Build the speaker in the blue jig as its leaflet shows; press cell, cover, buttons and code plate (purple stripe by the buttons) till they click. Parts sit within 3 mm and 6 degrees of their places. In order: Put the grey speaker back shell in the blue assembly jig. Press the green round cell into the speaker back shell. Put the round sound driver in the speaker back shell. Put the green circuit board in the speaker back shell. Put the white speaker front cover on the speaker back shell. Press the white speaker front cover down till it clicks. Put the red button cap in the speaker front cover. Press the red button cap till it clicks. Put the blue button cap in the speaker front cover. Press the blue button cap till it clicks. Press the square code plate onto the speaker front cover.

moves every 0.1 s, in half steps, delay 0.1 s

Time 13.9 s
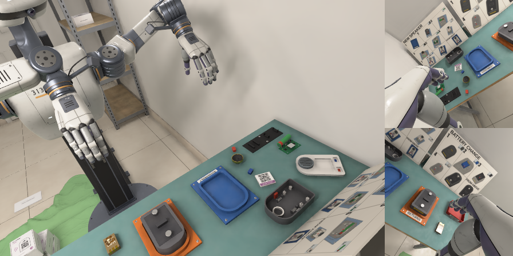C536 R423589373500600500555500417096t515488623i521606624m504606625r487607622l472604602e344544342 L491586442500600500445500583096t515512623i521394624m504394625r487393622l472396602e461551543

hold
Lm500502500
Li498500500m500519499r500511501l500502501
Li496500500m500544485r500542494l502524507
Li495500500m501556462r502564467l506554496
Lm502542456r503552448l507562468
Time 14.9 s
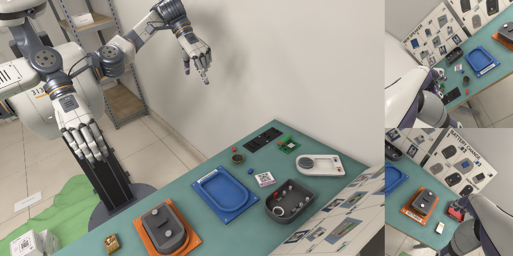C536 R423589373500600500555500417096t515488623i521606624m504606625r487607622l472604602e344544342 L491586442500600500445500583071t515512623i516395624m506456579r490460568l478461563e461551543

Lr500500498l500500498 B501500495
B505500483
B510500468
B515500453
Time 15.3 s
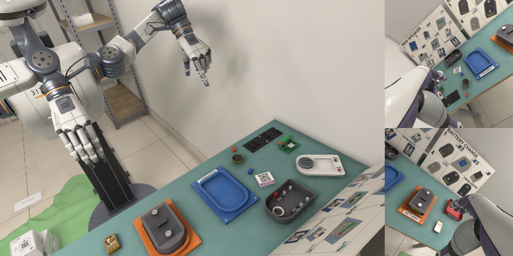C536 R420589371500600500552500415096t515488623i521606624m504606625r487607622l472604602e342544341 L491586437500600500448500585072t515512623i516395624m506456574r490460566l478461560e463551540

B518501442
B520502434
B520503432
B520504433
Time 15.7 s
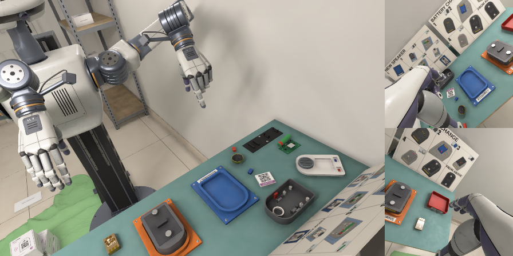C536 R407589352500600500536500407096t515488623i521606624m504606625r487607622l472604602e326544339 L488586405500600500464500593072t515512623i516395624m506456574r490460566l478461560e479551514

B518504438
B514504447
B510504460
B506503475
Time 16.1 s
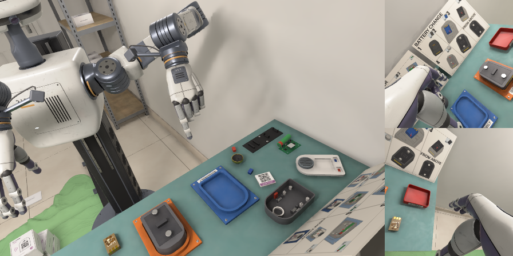C536 R392590339500600500519500402096t515488623i521606624m504606625r487607622l472604602e309544340 L482586376500600501481499598072t515512623i516395624m506456574r490460566l478461560e492551483

hold
hold
hold
hold
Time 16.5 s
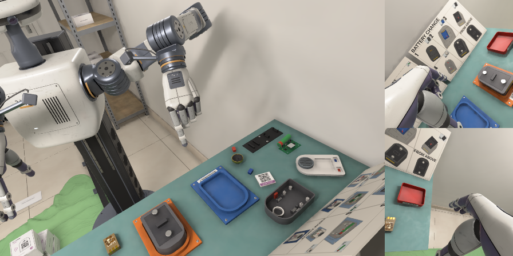C536 R390589338500600500516500401096t515488623i521606624m504606625r487607622l472604602e305544341 L480586372500600500484500599072t515512623i516395624m506456574r490460566l478461560e495551476

hold
L504498498
L525486494500494500500
L549476489500490500500
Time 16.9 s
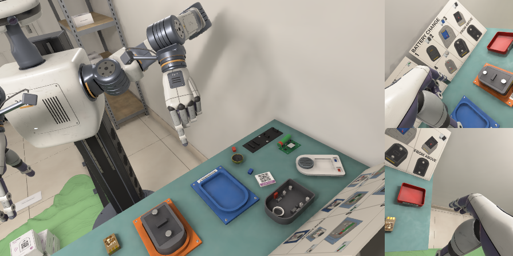C536 R390589338500600500516500401096t515488623i521606624m504606625r487607622l472604602e305544341 L481585372500600500484500599072t515512623i516395624m506456574r490460566l478461560e495551476

L582482480500482500500
L609492474500476500500
L621500471500474500500
L621502471500476500500
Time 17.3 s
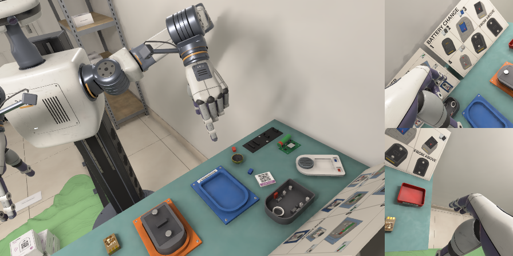C536 R390589338500600500516500401096t515488623i521606624m504606625r487607622l472604602e305544341 L499582368499600500470500596072t515512623i516395624m506456574r490460566l478461560e496551473

L623500471500474498500
L623500471500474498500
L623500469500474498500
L619506471500474498500
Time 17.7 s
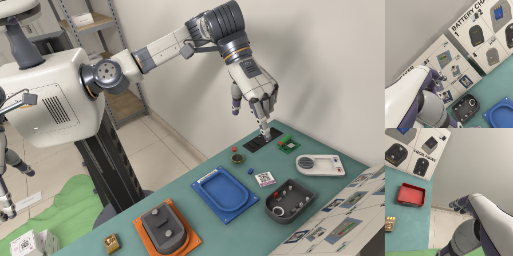C536 R390589338500600500516500401096t515488623i521606624m504606625r487607622l472604602e305544341 L524582362499600500454499589072t515512623i516395624m506456574r490460566l478461560e501555464

L601532477500478498500
L576562481500482498500
L541592490
L515612495
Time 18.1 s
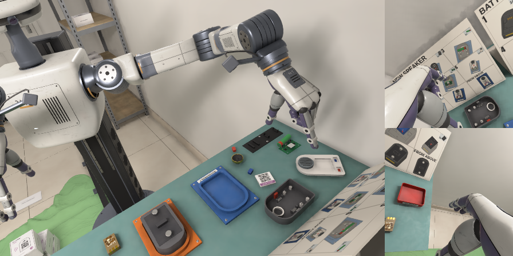C536 R390589338500600500516500401096t515488623i521606624m504606625r487607622l472604602e305544341 L543591357499600500442499581072t515512623i516394624m506456574r490460566l478461560e505565453

L502622502
L498626502
L500626500
L500622500
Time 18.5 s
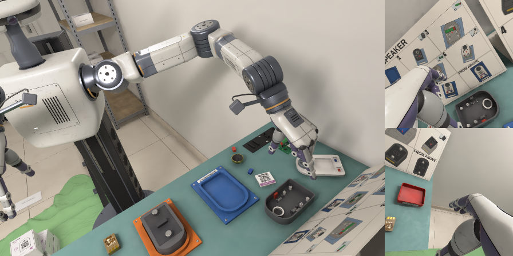C536 R390589338500600500516500401096t515488623i521606624m504606625r487607622l472604602e305544341 L544616358500600501442499581072t515512623i516394624m506456574r490460566l478461560e504561456

L500610500
L500594500
L500574500
L500552500
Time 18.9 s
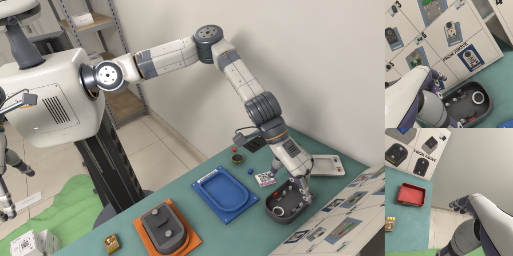C536 R390589338500600500516500401096t515488623i521606624m504606625r487607622l472604602e305544341 L544638357500600501442499581072t515512623i516394624m506456574r490460566l478461560e505565453

L500528500
hold
hold
hold
L500514500t500495501i500505501
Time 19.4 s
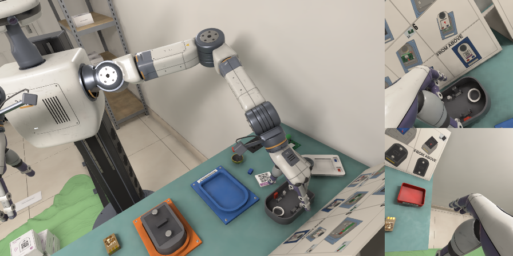C536 R390589338500600500516500401096t515488623i521606624m504606625r487607622l472604602e305544341 L544643357500600500442500581072t515512623i516394624m506456574r490460566l478461560e506568452

L502528500t500481504i500519504m500500498r500499498l501500498
L502534500t500490503i500510503m500500499r500499500l501500499
L500526498t500503499i500496499m500500501
L500516500t500508498i500491497m500500501r500500501l500500501
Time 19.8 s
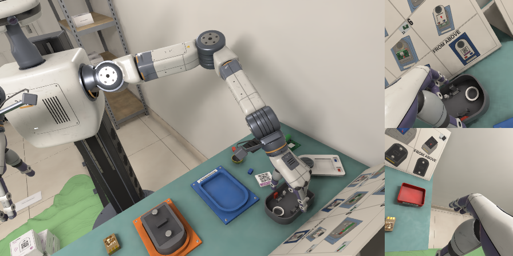C536 R390589338500600500516500401096t515488623i521606624m504606625r487607622l472604602e305544341 L544647357500600500442500581057t515503625i515405627m506456573r490460565l479461559e506569451

L500508500t500508498i499492497
Lt500503499i500495498
Li500496499
Lt500498500i500497499
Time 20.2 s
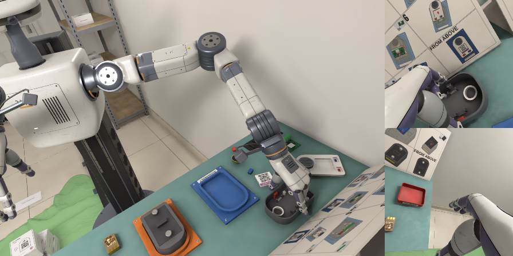C536 R390589338500600500516500401096t515488623i521606624m504606625r487607622l472604602e305544341 L544649357500600500442500581068t515511623i515400625m506456574r490460566l479461560e506570450

Lt500492501i500503500
Lt500492501
Lt500492501i500507501
Lt500494500i500505500
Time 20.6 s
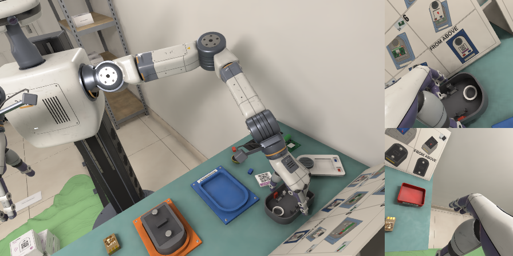C536 R390589338500600500516500401096t515488623i521606624m504606625r487607622l472604602e305544341 L544649357500600500442500581060t515504624i515402625m506456574r490460566l479461560e506570450

Lt500499500i500501500
Lt500492501i500507501m500500499r500500499l500500499
Lt500485502i500515502m500500497r500500497l500500497
Lt500480501i500520502l501500497
Lm500500497r500500497
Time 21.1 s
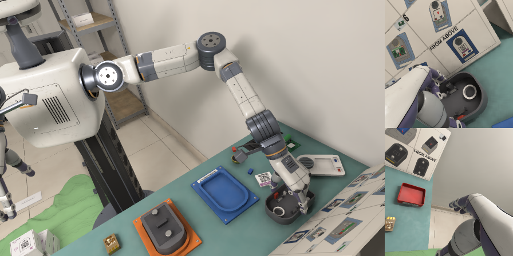C536 R390589338500600500516500401096t515488623i521606624m504606625r487607622l472604602e305544341 L544649357500600500442500581056t515501625i515404626m506456573r490460565l478461559e506570450

Lt501480500i501520501m500500497r500500497l501499498
Lm500500497l501500498
Lm500500497r500500497l500500498
Lm500500497r500500497l500500498
L500494500500498500500
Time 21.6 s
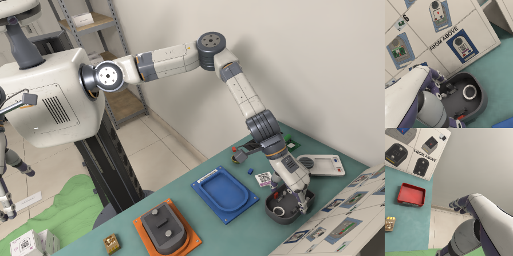C536 R390589338500600500516500401096t515488623i521606624m504606625r487607622l472604602e305544341 L544649357500600500442500581055t515501624i515406626m506456568r490460561l479460555e506570450

L496464502500496500500i501519501m500500497r500499497l500499498
L490436503500490500500
L469444511500470502500
L448472519500450502500m500499498r499499499l500499499
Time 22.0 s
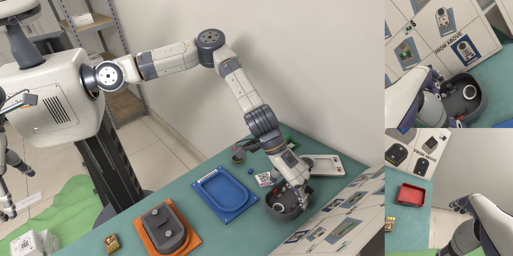C536 R390589338500600500516500401096t515488623i521606624m504606625r487607622l472604602e305544341 L543643358500600500439500579055t515501624i515406626m506456565r490459557l479460552e506567452

L438492522500438500500
L436498522500432500500
L432500522500430500500r500498499l500499499
L429500523500428502500
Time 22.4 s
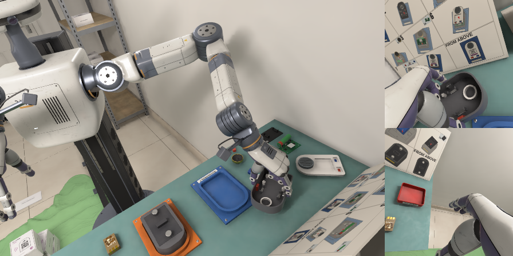C536 R390589338500600500516500401096t515488623i521606624m504606625r487607622l472604602e305544341 L531639362499600500413500549055t515501624i515406626m506455563r490458557l478459552e505564454

L429500525500428502500
L429500525502430502500
L429502525502430502500
L429502523502430502500
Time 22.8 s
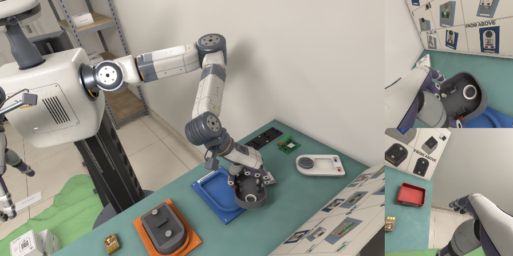C536 R390589338500600500516500401096t515488623i521606624m504606625r487607622l472604602e305544341 L517639367499600498400499500055t515501624i515406626m506455563r490457556l478458551e506573449

L438502520502440502500
L452502516502454502500
L460502514502462502500e499516470
L471512511502472502500e500504478
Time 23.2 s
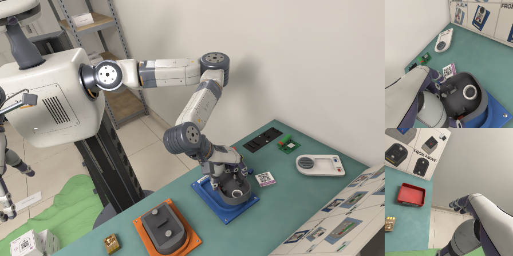C536 R390589338500600500516500401096t515488623i521606624m504606625r487607622l472604602e305544341 L505639371500600497409499459055t515501624i515406626m506455563r490457556l478458551e506584441

L481524506502482502500e500504484
L490524503502490502500e499508490
L496512502e498508496
Le500504502
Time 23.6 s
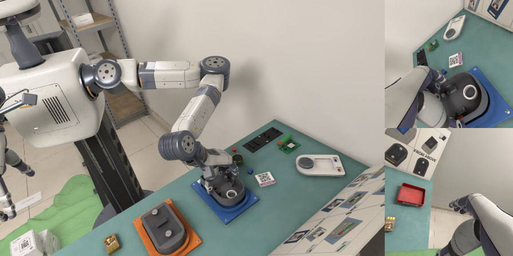C536 R390589338500600500516500401096t515488623i521606624m504606625r487607622l472604602e305544341 L500642373499600498416498446055t515501624i515406626m506455563r490457556l478458551e506585437

hold
hold
L500502500
L502504500502500498500
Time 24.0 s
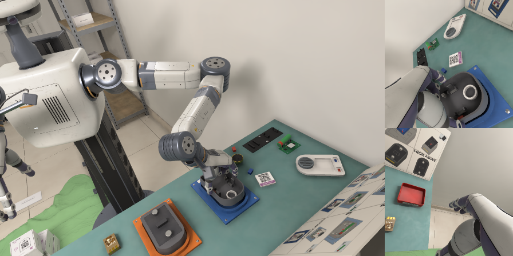C536 R390589338500600500516500401096t515488623i521606624m504606625r487607622l472604602e305543341 L500642373499600498416498446055t515501624i515406626m506455563r490457556l478458551e506586437

L502508502
L500508500
L500510500
L500510500
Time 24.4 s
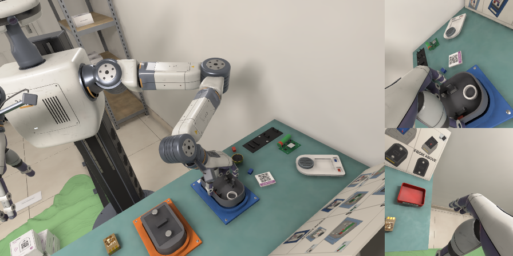C536 R390589338500600500516500401096t515488623i521606624m504606625r487607622l472604602e305543341 L500644373500600499416499446055t515501624i515406626m506455563r490457556l478458551e506586437

L500510500
L500508500
L500508500
L500508500
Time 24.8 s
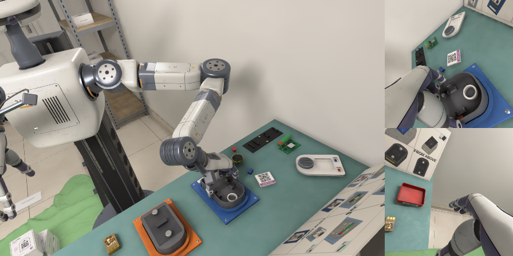C536 R390589338500600500516500401096t515488623i521606624m504606625r487607622l472604602e305543341 L500646373500600499416499446055t515501624i515406626m506455563r490457556l478458551e506587437

L500508500
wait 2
Lt500487501i500512501
Lt500497500i500503500
L500500500t500502500i500499500
L500500500500500500500t500504500i500497500
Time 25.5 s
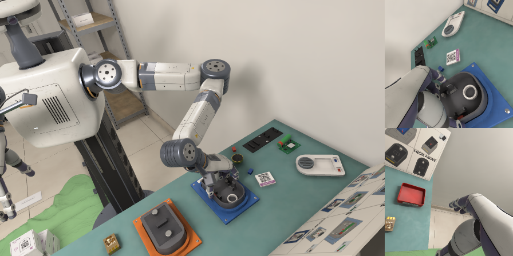C536 R390589338500600500516500401096t515488623i521606624m504606625r487607622l472604602e305543341 L500647373500600499416499446057t515502624i515404625m506455563r490457556l478458551e506588437

Lt500507500i500494500m500500501r500501501l500500501
L500498500t500507499i500493499m500501505r500502504l501502503
L500494500t500504499i500496499m500500506r500501503l501502506
L500488500t500501500m500500506r500502506l500501503
L500472500m500500506r500501504l501502503
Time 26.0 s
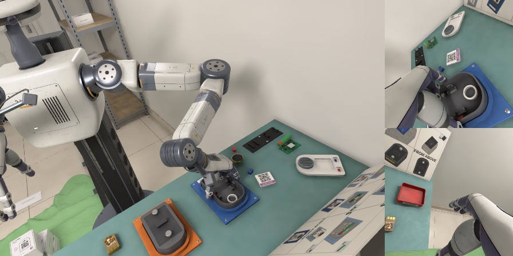C536 R390589338500600500516500401096t515488623i521606624m504606625r487607622l472604602e305543341 L500647373500600499416499446068t515509624i515397625m506456567r490458559l478459554e506587437

L500460500m500501505r500500504l501502503e504474500
L500470500r500499503e504472498
L500488500r500500502l500500502
Lm500500501r500500502
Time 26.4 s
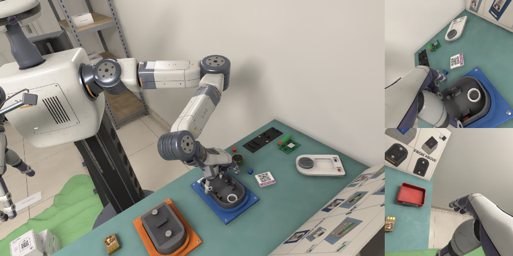C536 R390589338500600500516500401096t515488623i521606624m504606625r487607622l472604602e305543341 L500641373500600499416499446068t515509624i515397624m506456573r490459564l479462558e506584437

Lr500501501l500499501
Lr500501501
L511492509500508498500t500487501i500515501
L528480525500520498500
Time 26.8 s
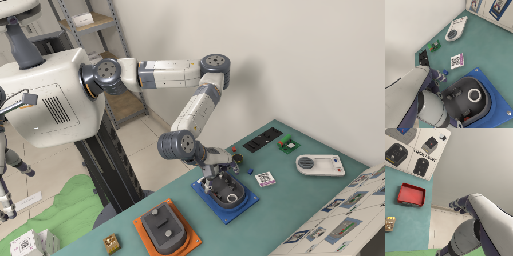C536 R390589338500600500516500401096t515488623i521606624m504606625r487607622l472604602e305544341 L501640373500600499416499446067t515509624i515397625m506456574r490460566l479461559e506583437

L554476547500536496500t500489500i500513500
L578486568499552494500t500492499i500511500
L591496581499562494500t500491499i500512500
L594498585499566494500t500488500i500512500
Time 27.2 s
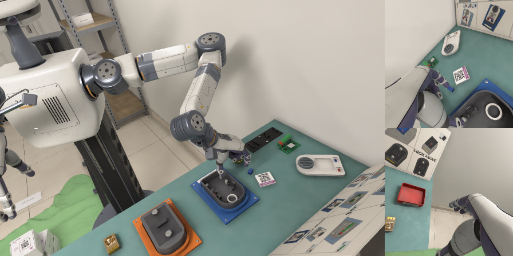C536 R390589338500600500516500401096t515488623i521606624m504606625r487607622l472604602e305544341 L513637384503600498404503472042t515494624i515416625m506456574r490460566l479461559e506571452

L595498583499566492500t500488500i500512500e439388611
L597498583499566492500t500489500i500505500
L596500585499566494500t500491500i500505500
L598500588499568494500t500501500i500503500
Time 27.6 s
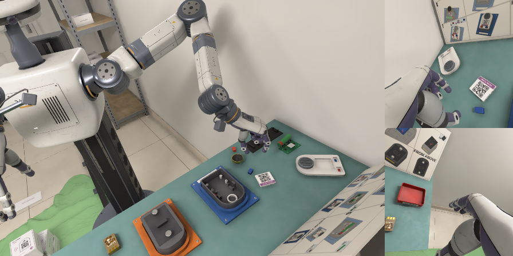C536 R390589338500600500516500401096t515488623i521606624m504606625r487607622l472604602e305543341 L533637400507600496402507519023t515480624i515428626m506456574r490460566l479461559e495548474

L598500586497566492500t501496499i501511498m500500499r500500499l500500499
L598500586497566492500t500499500i500502500m500500501r500499500l501500500
L589508577499560494500t501490498i501507498m500500499r500500499l500500499
L572524563499548494500t499497501i499496501m500500501r500500501l500500501
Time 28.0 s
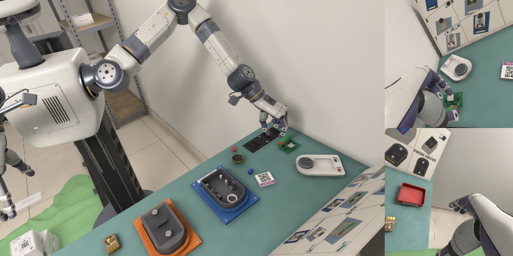C536 R390589338500600500516500401096t515488623i521606624m504606625r487607622l472604602e305543341 L553637418509599492422512561016t515477624i516434625m506457574r490460565l479461559e487537480

L544538540498532496500t500496499i500504499m500500499r499500500l500501500
L520544518t499503501i499497501m500500501r500500501l500500501
L504536504t500501500i500498500
L498518498
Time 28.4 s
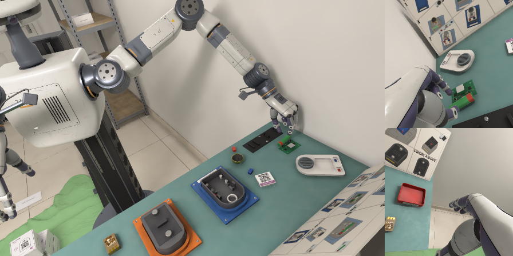C536 R390589338500600500516500401096t515488623i521606624m504606625r487607622l472604602e305543341 L561645425509599489435514575013t515474624i515435625m506457574r490460566l478461559e491543478

hold
hold
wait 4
L500500502
hold
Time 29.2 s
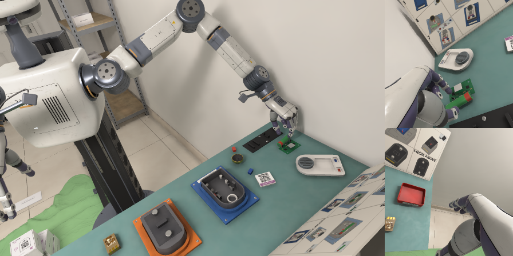C536 R390589338500600500516500401096t515488623i521606624m504606625r487607622l472604602e305543341 L560646425509599489435514574015t515474624i516432625m506457575r490460566l478461560e491545479

hold
hold
L500512498t500498500i500501500m500500499
L500526496t501492499i501506499m500500498r500500498l501500498
L500530496t500497500i500501500m500500499r500500499l501500500
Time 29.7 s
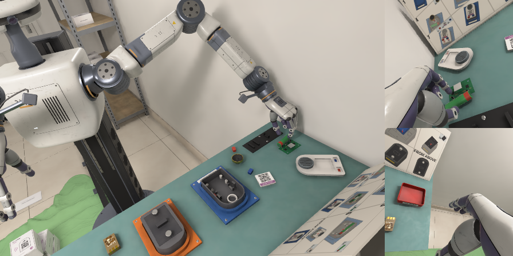C536 R390589338500600500516500401096t515488623i521606624m504606625r487607622l472604602e305543341 L560647425509599489435514574014t515473624i516433625m506456574r490460566l478461560e492546479

L502524498t501491498i501508498m500500498r500500498l500500498
L502514500t500503501i499498501m500500501r500500501l500500501
hold
Lt499506501
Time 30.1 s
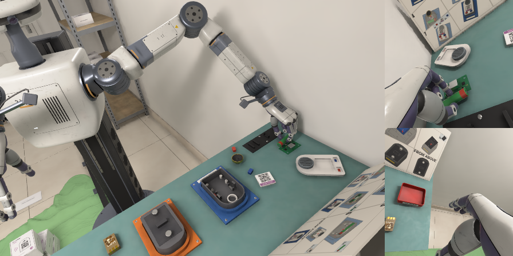C536 R390589338500600500516500401096t515488623i521606624m504606625r487607622l472604602e305543341 L561652424509599489435514574007t516469624i516436625m506457573r490460565l479461559e493550480

hold
hold
Lt500494500i500505500
Lt500495500
Lt500495500i500506500
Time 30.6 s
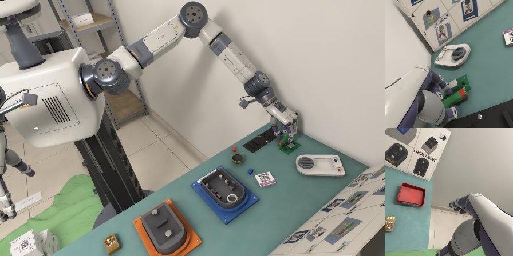C536 R390589338500600500516500401096t515488623i521606624m504606625r487607622l472604602e305543341 L561652424509599489435514574012t515472624i515434626m506457574r490460566l479461560e493550480

Lt500496500i501506500
Lt499500500i500502500
Lt500495499i501506498m500500499r500500499l500500499
Lt501490497i502511496m500500497r500500497l500500497
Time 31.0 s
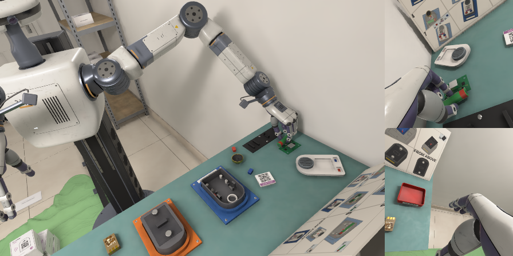C536 R390589338500600500516500401096t515488623i521606624m504606625r487607622l472604602e305543341 L561652424509599489435514574005t515468625i516439626m506457574r490460566l479461560e493550480

Lt501485495i502514495l501500497
Lm500500497r500500497
Lt502485495i502514495m500500497r500500497l501499498
Lm500500497l500500498
